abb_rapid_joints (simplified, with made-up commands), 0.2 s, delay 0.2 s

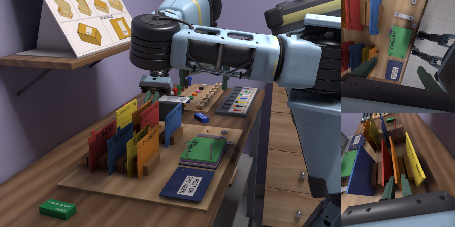R joints 84 40 -70 69 119 -69 -75, 580 -176 943, -1 76 -65, 100 1 0, 17. L joints 114 17 -79 117 101 -99 11, 336 20 1091, 0 0 -100, -100 -1 0, 110. Torso joints 468. Base. Camera 73 1080 1357, 31 -90 -31, -95 -32 0
T_ROB_R: MoveAbsJ [84.4,39.9,-70.4,68.6,119.2,-68.7,-75.3], v10, fine, tool0;
T_ROB_R: g_MoveTo 16.5;
T_ROB_L: MoveAbsJ [114.3,17.2,-78.9,116.9,101.0,-99.0,11.4], v10, fine, tool0;
T_ROB_L: g_MoveTo 109.6;
Set_torso [468.0];
Set_base [0.0,0.0,0.0];

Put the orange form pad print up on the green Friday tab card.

T_ROB_R: MoveAbsJ [84.3,39.8,-70.4,68.5,119.2,-68.7,-75.3], v10, fine, tool0;
T_ROB_R: g_MoveTo 0.0;
T_ROB_L: MoveAbsJ [114.2,17.2,-78.9,116.9,101.0,-99.0,11.3], v10, fine, tool0;
Set_base [-0.1,-0.1,0.0];
